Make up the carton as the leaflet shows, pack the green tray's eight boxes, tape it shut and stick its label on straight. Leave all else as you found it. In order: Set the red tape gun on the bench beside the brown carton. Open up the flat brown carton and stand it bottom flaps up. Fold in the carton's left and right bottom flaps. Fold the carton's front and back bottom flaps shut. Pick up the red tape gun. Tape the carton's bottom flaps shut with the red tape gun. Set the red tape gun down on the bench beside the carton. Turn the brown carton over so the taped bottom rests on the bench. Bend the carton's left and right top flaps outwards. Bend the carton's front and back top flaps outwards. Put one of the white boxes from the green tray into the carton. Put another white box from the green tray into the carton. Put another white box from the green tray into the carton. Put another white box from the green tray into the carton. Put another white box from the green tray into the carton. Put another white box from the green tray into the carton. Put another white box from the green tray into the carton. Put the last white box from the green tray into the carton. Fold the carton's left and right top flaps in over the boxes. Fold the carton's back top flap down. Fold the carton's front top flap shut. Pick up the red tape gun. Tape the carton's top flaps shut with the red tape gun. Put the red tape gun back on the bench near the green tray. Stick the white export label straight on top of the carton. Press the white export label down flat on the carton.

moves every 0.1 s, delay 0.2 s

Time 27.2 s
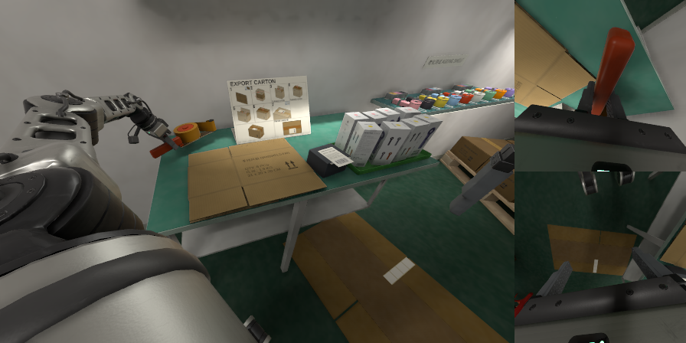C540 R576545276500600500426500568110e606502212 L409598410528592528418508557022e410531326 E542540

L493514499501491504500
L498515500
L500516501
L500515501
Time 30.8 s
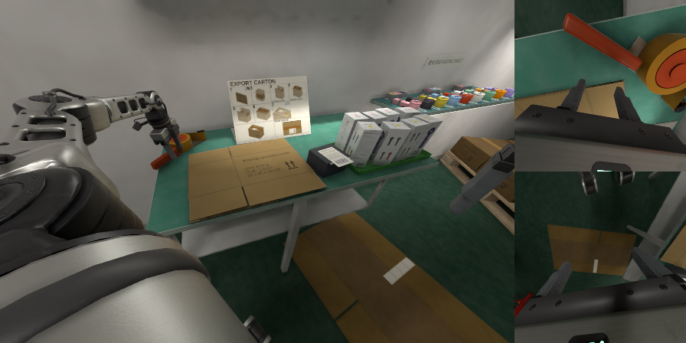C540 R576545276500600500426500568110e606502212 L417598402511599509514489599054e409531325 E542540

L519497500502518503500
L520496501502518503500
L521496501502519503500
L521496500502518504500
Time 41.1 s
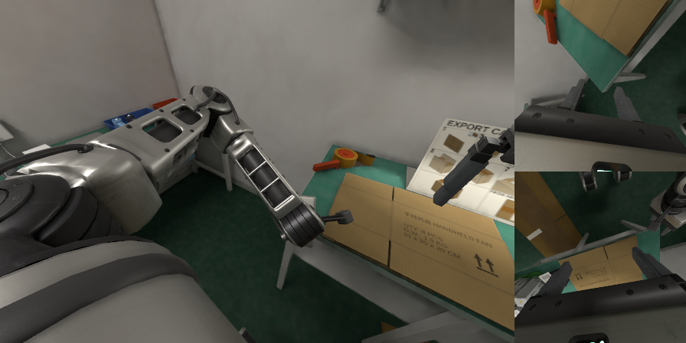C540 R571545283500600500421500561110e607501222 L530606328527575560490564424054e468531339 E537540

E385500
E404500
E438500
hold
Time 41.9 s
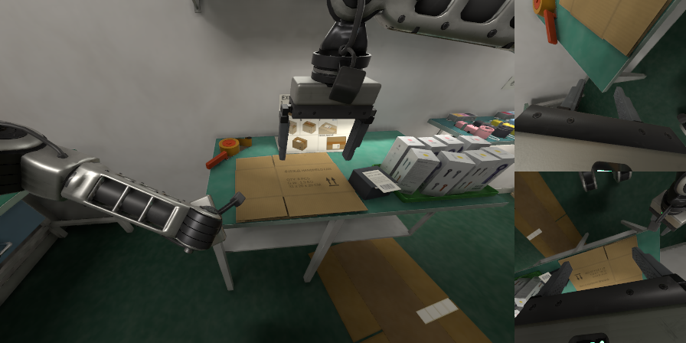C540 R524545317500600500400500501110e590501290 L465606328486575565538564433054e409531300 E500540

hold
R505509514500507505460 L521501501500501501476
R511519527500513509460 L541501502500503501500
R515526532499515511460 L548502502499504501500
R514526532499516511460 L544503502499503502500
R513527532499516510460 L540504501500503502500
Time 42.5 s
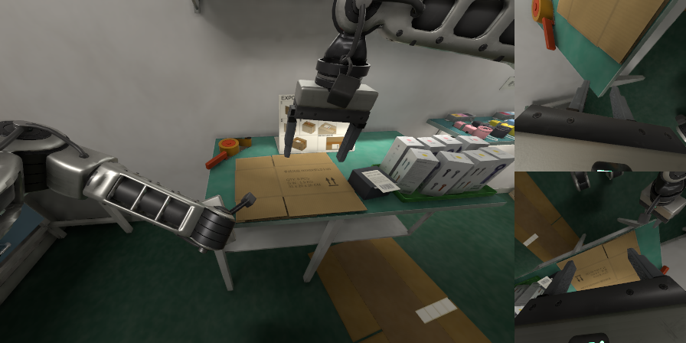C540 R527549323493600500401493511079e593505289 L474606329487575565536565433030e417533303 E500540

R514530532499516510460 L537503502500504502500e537505505
R514532533500516510500 L534504503500504501500e531503503
R513532533500516510500 L532504503500504501500e529505501
R513533533499516511500 L528504503500504502500e526505500
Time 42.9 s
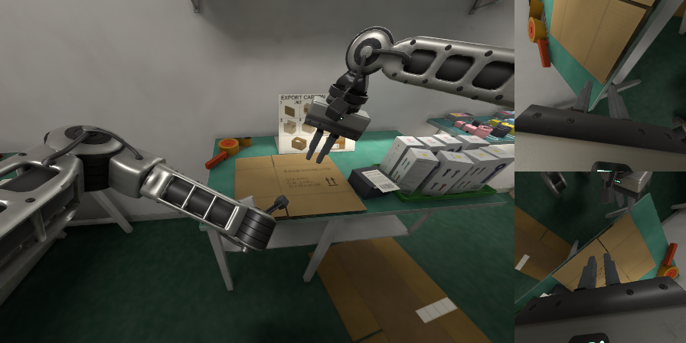C540 R533561337477597502409478535000e599516288 L492608329487575565530565430030e434537307 E500540

R513534533499516511500 L525504503500504502500
R512535532499516510500 L522505503500504502500
R510535531499516510500 L520504503501504502500
R508535529499516510500 L517505504501505502500
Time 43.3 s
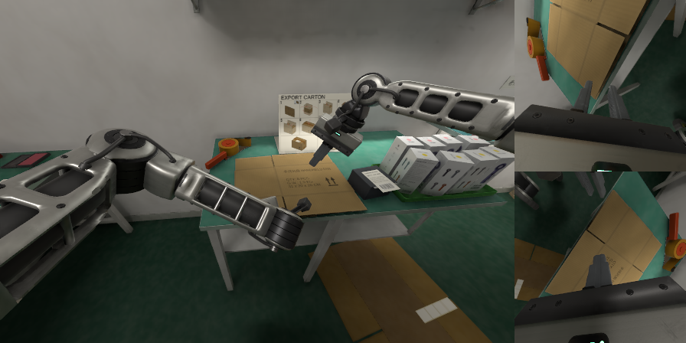C540 R539576352463593508425465556000e601525288 L505609331489575566524566429030e446539307 E500540

R508534528499516510500 L515505504501505502500
R507533526499516510500e491521506 L512505504501504502500
R506534523498515510500e490520504 L511506504501504502500
R505533520498516510500 L509507504501504502500
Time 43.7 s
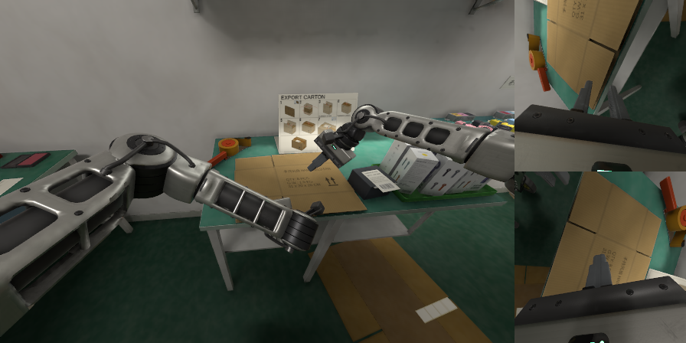C540 R544592365452586517448457573000e599536290 L513612332491573567517568428030e453540306 E500540

R504532517499516509500 L507507504502505502500
R503529512499515509500 L505506504502504502500
R502525508499513508500 L503506504501503502500
R502517505499509505500 L501505503501502501500
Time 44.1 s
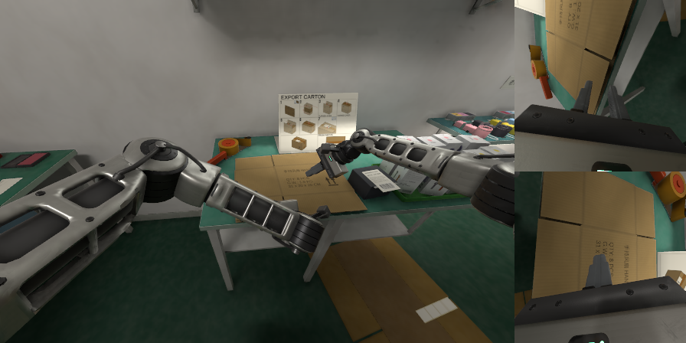C540 R546607374445579527474453584000e594545292 L517614334493572569510570429030e457542305 E500540

R500509503499504503500
L500501500500501500500
R500501500500501500500
hold
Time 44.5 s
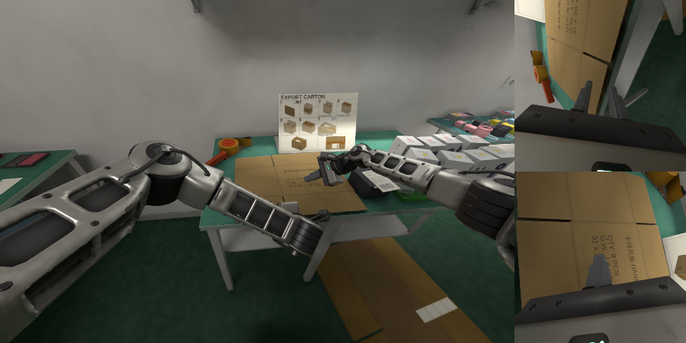C540 R547615377442575533490453588000e592551291 L518616335494571571506571430030e458543304 E500540

hold
hold
R499506500 L497513508
R498513500 L495524514
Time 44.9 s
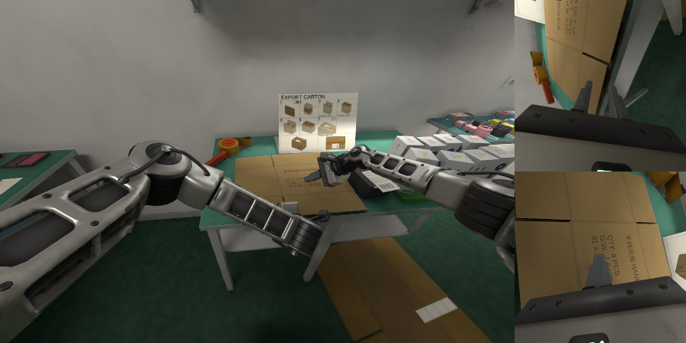C540 R547615377442574534491453588000e592552291 L518616335494571570506571430030e458543305 E500540

R497517501 L495521513
R498516500 L498511508
R498516499 L500504504
R498515500501500500500
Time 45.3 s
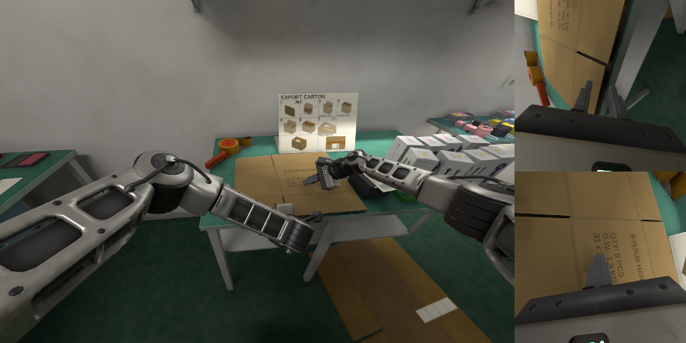C540 R546620377442574534491453588000e590554291 L516624340494571570506571430030e458547304 E500540

R498509500 L500500500
R500506500
hold
hold
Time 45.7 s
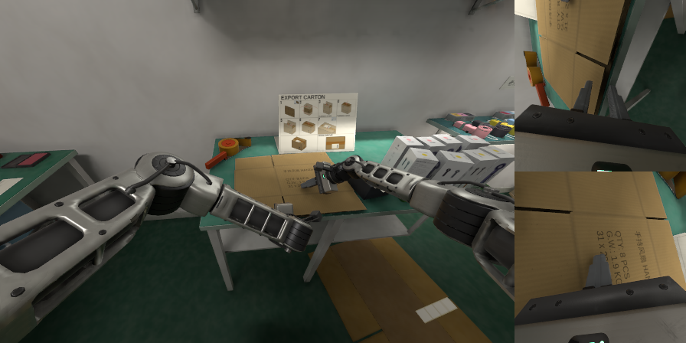C540 R546624377442574535491452587000e588557292 L516625341494571571506571430030e458548304 E500540

hold
hold
hold
L500501501
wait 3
R499506500 L500500506
R499507501499499500500 L499500511
L499500513500499500500
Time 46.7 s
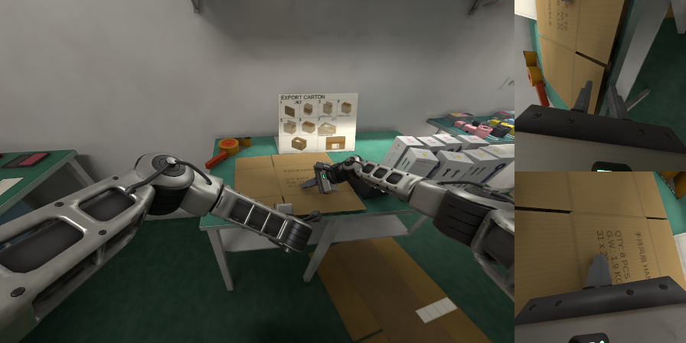C540 R546624377442574535491452587000e587557292 L516625341494571571506571430030e458548304 E500540

R499507499 L499500512
L500501507
L500500503
L500497504
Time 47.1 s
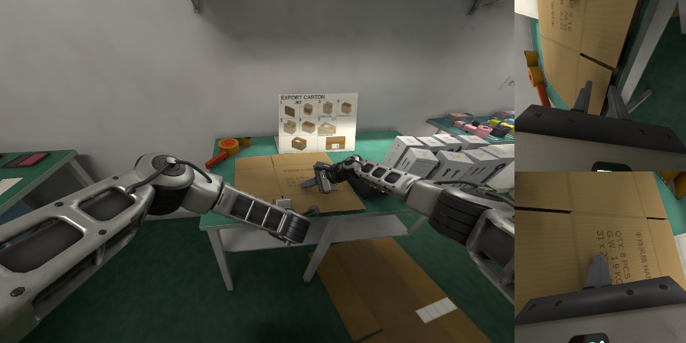C540 R545624378441573534491452587000e586558293 L516625346494571570507571430030e458548304 E500540

L500494504
L500489505
L500483506
L500478509
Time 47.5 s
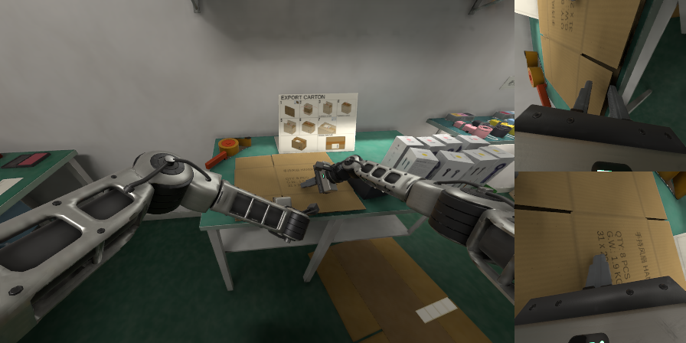C540 R545624378441573534491452587000e586558293 L515624346494571570506570429030e458547304 E500540

L500476513
L499476520
L499481523
L499498517502500498500
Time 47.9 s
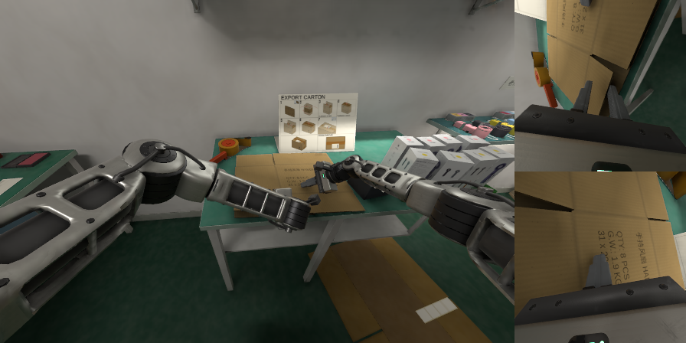C540 R546624378442573535491451587000e586558293 L515615349493571570506570429030e456542305 E500540

L499515511502500496500
R499508496498499499500 L498524515502500497500
L498523521
L499514515502500500500
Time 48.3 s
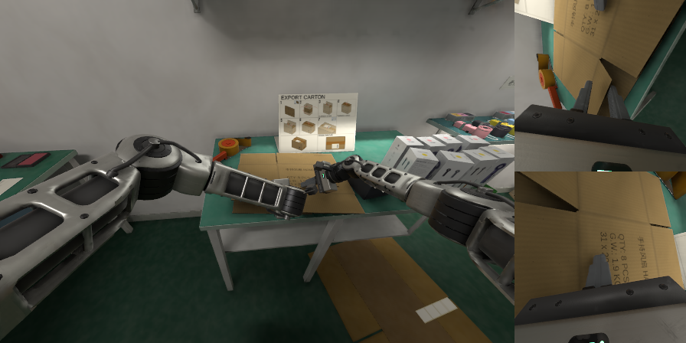C540 R546624379442573535491451587000e586558293 L515614355496571570508570429030e454542306 E500540

L499504506
hold
L499500502500500500470
hold
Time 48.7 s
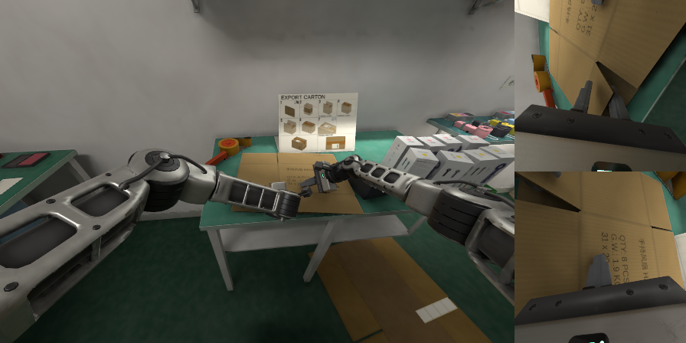C540 R545624379442573535491451587000e586558293 L514621360496570572508572431030e456546304 E500540

R501508495
L500513495
hold
hold
